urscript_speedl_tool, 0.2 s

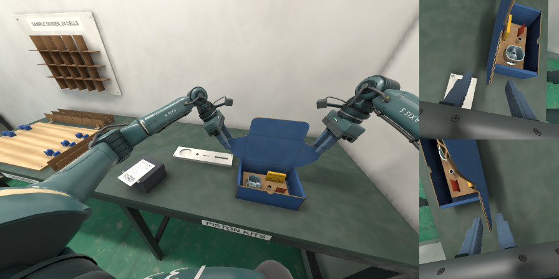R 383 308 383, -26 96 5, 24 2 97, 23. L 74 331 453, 57 81 -15, -23 -2 -97, 56. Base. Head 22 36. Camera 497, 0 58 81, 100 0 0

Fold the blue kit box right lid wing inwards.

speedl(in_tool([0.003, 0.004, 0.039, 0.04, -0.01, 0.01]), a=5) # right
rq_move(202) # right
speedl(in_tool([0.003, -0.001, 0.052, 0.00, 0.00, 0.00]), a=5) # left
rq_move(204) # left
set_base([0.000, 0.000, 0.00])
set_head([0.00, 0.00])
